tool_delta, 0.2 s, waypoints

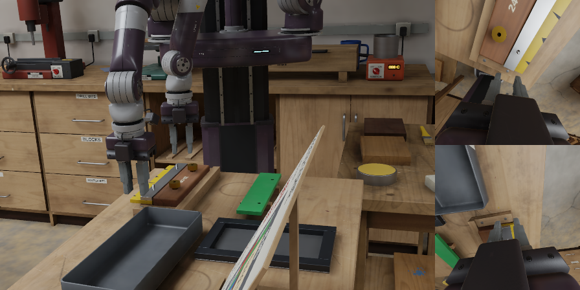R -196 409 1089, 2 100 5, -96 0 28, 27. L -112 403 1351, 0 100 -2, -100 0 1, 29. Base. Camera 478, -1 28 96, 100 5 0

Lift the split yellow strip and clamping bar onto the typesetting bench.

R500500500500500500500 L491503505499502530500 B500500500
